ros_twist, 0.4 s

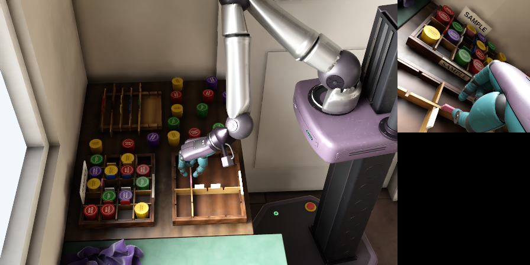R 489 39 77, 10 -4 -99, 96 -25 10, 6, tips 15 32 124, 15 62 125, 6 43 71, -10 41 64, -22 40 58. Base. Camera 687 1018 1287, -15 -68 -72, -98 22 0

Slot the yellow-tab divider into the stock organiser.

twist: {linear: {x: 0.080, y: -0.171, z: 0.006}, angular: {x: 0.00, y: 0.02, z: 0.00}}
gripper: {position: 0.006}
thumb: {thumb_x: 0.000, thumb_y: 0.000, thumb_z: 0.000}
index: {index_x: 0.000, index_y: 0.000, index_z: 0.000}
middle: {middle_x: 0.000, middle_y: 0.000, middle_z: 0.005}
ring: {ring_x: 0.000, ring_y: -0.002, ring_z: 0.004}
little: {little_x: 0.003, little_y: 0.000, little_z: 0.004}
cmd_vel: {linear: {x: 0.000, y: 0.000}, angular: {z: 0.000}}
